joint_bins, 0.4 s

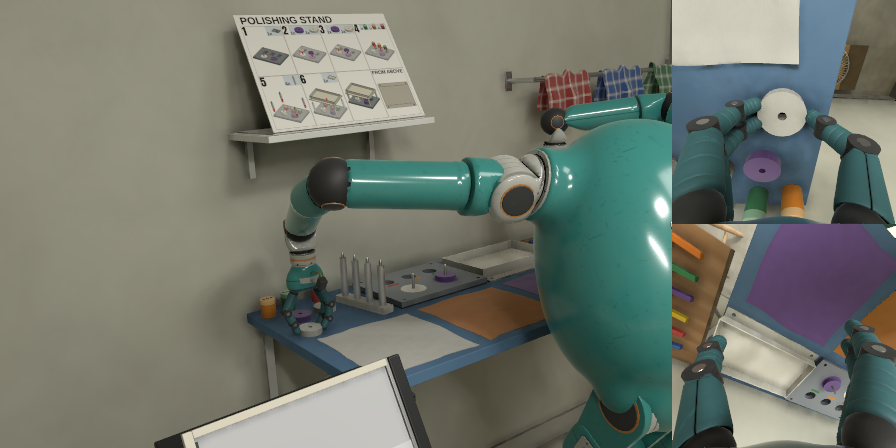R joints 111 69 -80 110 102 -86 -73, 464 -180 181, -1 0 -100, -73 68 1, 126, tips 0 -75 146, 12 74 147, -12 74 147. L joints 38 100 -42 94 -81 64 109, 397 546 19, 0 -1 -100, -21 98 -1, 47, tips 0 32 145, 12 -32 147, -12 -31 147. Torso joints 430. Base. Camera -974 928 558, 93 -31 -21, -33 -94 -7

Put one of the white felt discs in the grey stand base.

128 128 128 128 128 128 128 255 128 128 128 128 128 128 128 128 128 128 131 129 130 131 130 128 60 128 125 127 128 129 128 128 130 128 128 128 128 128
